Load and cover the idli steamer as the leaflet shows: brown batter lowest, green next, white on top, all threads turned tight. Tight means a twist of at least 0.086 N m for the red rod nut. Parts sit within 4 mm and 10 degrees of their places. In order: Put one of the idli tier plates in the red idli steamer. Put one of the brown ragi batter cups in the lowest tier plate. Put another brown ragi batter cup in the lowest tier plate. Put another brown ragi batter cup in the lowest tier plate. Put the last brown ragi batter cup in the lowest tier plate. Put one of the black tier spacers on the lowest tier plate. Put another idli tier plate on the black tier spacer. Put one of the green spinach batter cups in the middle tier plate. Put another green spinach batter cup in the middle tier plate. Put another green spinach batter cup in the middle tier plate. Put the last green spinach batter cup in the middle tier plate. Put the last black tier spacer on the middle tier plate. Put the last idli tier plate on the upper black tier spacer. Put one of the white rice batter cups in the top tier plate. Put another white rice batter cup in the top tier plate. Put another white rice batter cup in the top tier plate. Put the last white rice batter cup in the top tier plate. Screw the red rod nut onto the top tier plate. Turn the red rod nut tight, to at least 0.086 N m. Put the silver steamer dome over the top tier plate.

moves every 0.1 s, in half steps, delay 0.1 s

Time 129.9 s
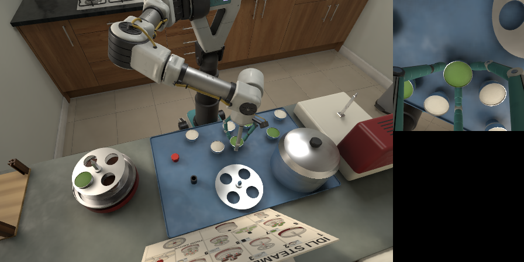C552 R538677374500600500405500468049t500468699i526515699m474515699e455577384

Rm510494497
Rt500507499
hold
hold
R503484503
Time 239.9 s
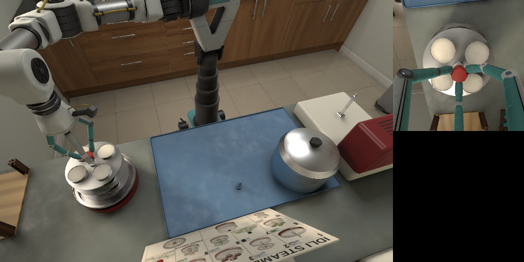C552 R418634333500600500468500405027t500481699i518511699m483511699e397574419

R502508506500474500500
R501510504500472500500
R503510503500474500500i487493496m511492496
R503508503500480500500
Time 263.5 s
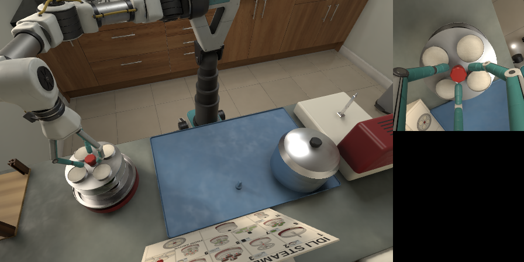C552 R418638333500600501559499581041t500473699i524514700m477513700e397576419

R501496504500362500500
R501496504500362500500e503496497
R503496503500360500500
R503496503499360498500
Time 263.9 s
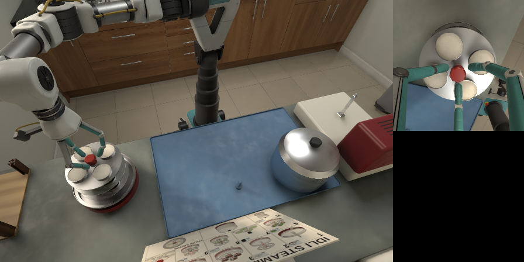C552 R418638333500600501488499599041t500473699i524514700m477513700e397576419

R503498503499360498500
R500498503499360498500
R500498503500360500500
R501496504500366500500i499499500m501499500
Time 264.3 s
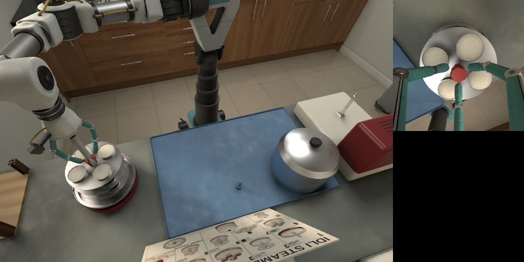C552 R418638333500600500422500563041t500473699i524514700m477513700e397576419

R501496504500392500500t500505499i493496498m506496498
R503498503500424500500t500501500i498499500m501499500e503498497
R503498503500456500500
R503498503i503502501
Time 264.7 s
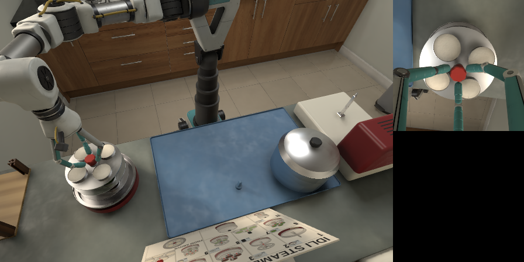C552 R418638333500600500400500505033t500476699i519511699m480511699e397576419

Rm499501500
Rt500502500i497498500m503499500
Rt500505500i495497500m505498500
hold
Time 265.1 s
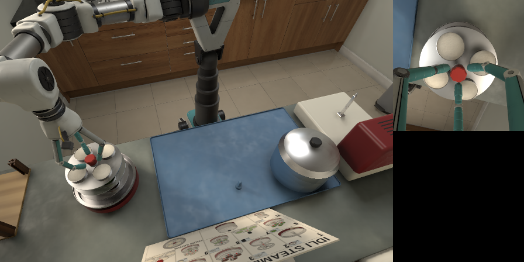C552 R418639333500600500400500496037t500475699i521512700m479512700e397576419

Rt500505500i495497500m504497500
Rt500501500i498499500m501499500
Rt500504499i493496498m506496498
Rt500508497i488493495m511493496
Rt500510497i486492495m513493496
Ri487493495m512493496
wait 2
R501496504498544501500
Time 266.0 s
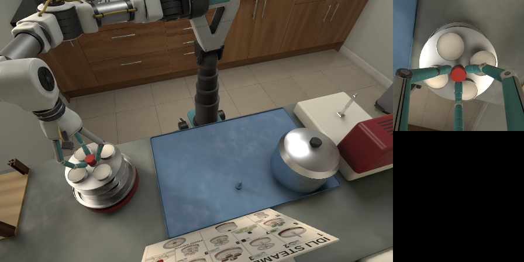C552 R418639333500600500400500496027t500480699i517510700m483510699e397576419

R501496504498588501500
R501496504500622500500
R501496504500636500500e503498497
R501496504500640500500
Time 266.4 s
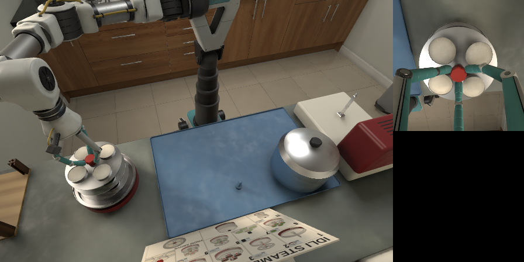C552 R418639333500600500408500539027t500479699i517510699m483510699e397576419

R503496503498644501500
R503496503498644501500
R501496504498644501500
R500496503500644500500i489492496e503496500
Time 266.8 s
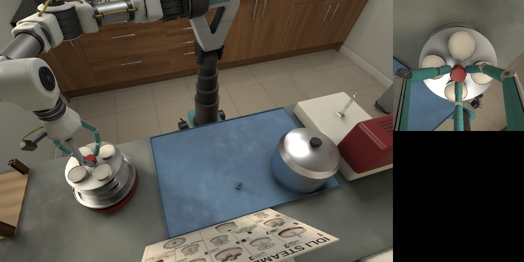C552 R418639333500600500462500593027t500480699i517510699m483510699e397576419

R500496503500644500500
R500496503500644500500
R500496503500644500500
R500496503500644500500
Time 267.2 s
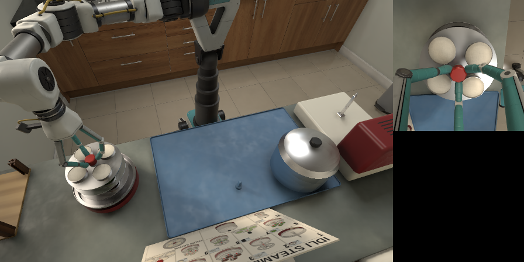C552 R419639333500600500539500592027t500480699i517510699m483510699e397575420

R500496503500644500500
R501496504500644500500e503494497
R501496504501644502500
R500496506501644502500i487494496m511491496
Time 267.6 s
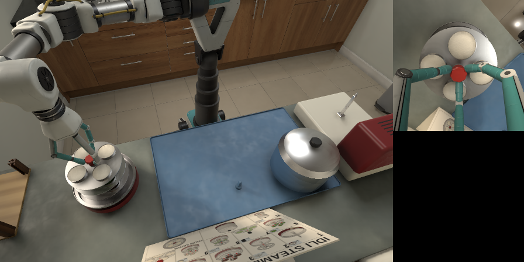C552 R419639333501600500592499538027t500480699i518509700m484511699e397576420

R500496506500644500500
R501496504498644501500i486496496m510488496
R501496504500640500500i485499496m508486496
R501496504500616500500i484500496m507484496
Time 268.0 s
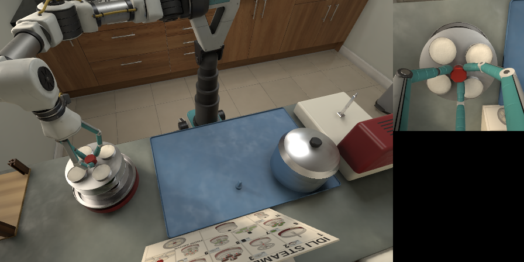C552 R418639333500600500593500462027t500480699i519506699m486514699e396575420

R500496503500588500500
R500496503500564500500i484503496m506482496
R501496504500496500500
hold
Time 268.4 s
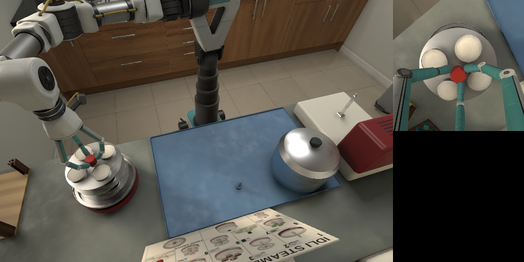C552 R419639333500600500565500424027t500480699i517508699m485514700e396576420

hold
hold
Ri489497497m509484495
Rt500507498i491497498m509489496
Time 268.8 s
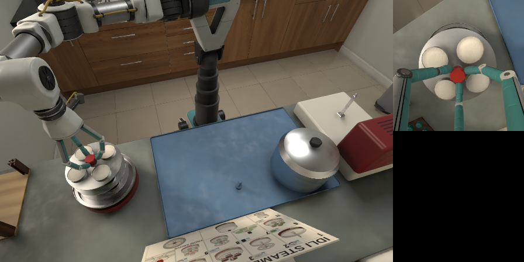C552 R419639333501600500573500432027t500480699i514511699m483512700e396576420

Rt500503499i496499499m503495498
Rt500499500i500501500m499500500
R498488501i501501500m499500500
R500474503498498501500t500498500i501501500m498500500
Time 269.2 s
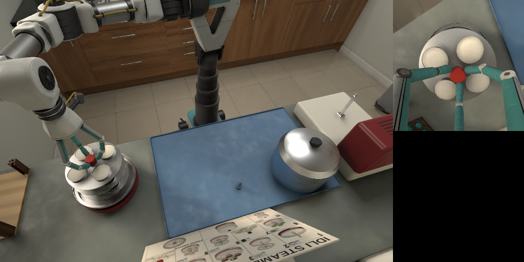C552 R419638333501600500574500432030t500479699i516511700m482513700e396576420

R514454504498492501500t500498500i501501499m498501500
R535438507498484501500i500500499m499501500
R572436509500474500500t500494500i507503500m494503500
R604444513501468502500i508503500
